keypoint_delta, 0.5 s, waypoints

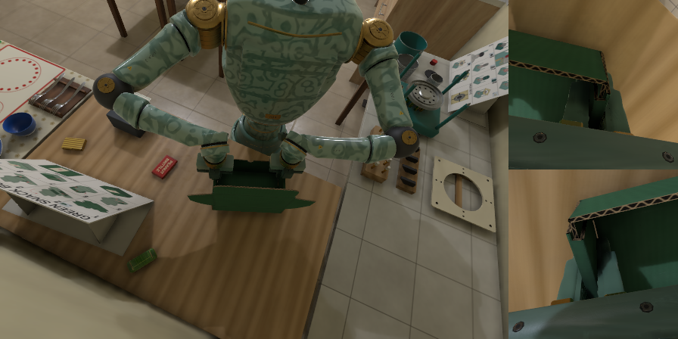R -43 768 351, 0 100 0, 100 0 -2, 9. L 187 768 366, 0 100 2, 100 0 -1, 9. Base. Camera 1587, 10 89 45, 99 -12 0

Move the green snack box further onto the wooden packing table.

R541504429503500499494500500 L541504432495501501504501500 B500500500
